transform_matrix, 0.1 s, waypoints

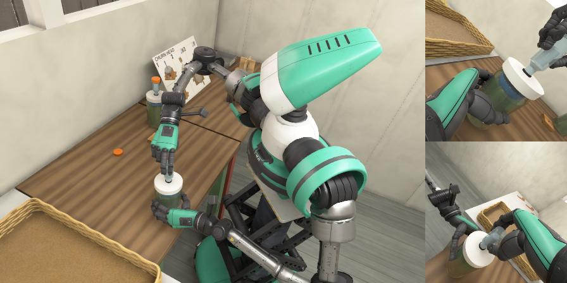R 390 -74 225, 10 24 -96, 38 89 26, 25, tips 15 27 124, 23 67 126, 6 66 125, -10 43 56, -22 42 51. L 387 -66 85, 11 -97 -24, -99 -11 0, 85, tips 15 1 125, 21 -100 125, 4 -100 126, -12 -99 123, -28 -96 106. Base. Camera 537 568 880, -32 -71 -63, -94 32 11
right matrix: -0.920 0.379 0.101 0.390 0.392 0.887 0.244 -0.074 0.003 0.264 -0.965 0.225; gripper: 0.025; thumb: 0.015 0.027 0.124; index: 0.023 0.067 0.126; middle: 0.006 0.066 0.125; ring: -0.010 0.043 0.056; little: -0.022 0.042 0.051
left matrix: 0.029 -0.994 0.107 0.387 -0.235 -0.111 -0.966 -0.066 0.971 0.003 -0.237 0.085; gripper: 0.085; thumb: 0.015 0.001 0.125; index: 0.021 -0.100 0.125; middle: 0.004 -0.100 0.126; ring: -0.012 -0.099 0.123; little: -0.028 -0.096 0.106
base: 0.000 0.000 0.000

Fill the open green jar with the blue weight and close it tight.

right matrix: -0.917 0.389 0.092 0.389 0.400 0.883 0.246 -0.075 0.014 0.263 -0.965 0.211; gripper: 0.010; thumb: 0.019 0.061 0.110; index: 0.021 0.048 0.119; middle: 0.006 0.052 0.119; ring: -0.011 0.042 0.057; little: -0.021 0.041 0.051
left matrix: 0.035 -0.993 0.113 0.388 -0.233 -0.118 -0.965 -0.066 0.972 0.007 -0.235 0.085; gripper: 0.071; thumb: 0.017 -0.042 0.120; index: 0.021 -0.080 0.127; middle: 0.004 -0.087 0.126; ring: -0.012 -0.093 0.123
base: 0.000 0.000 -0.001
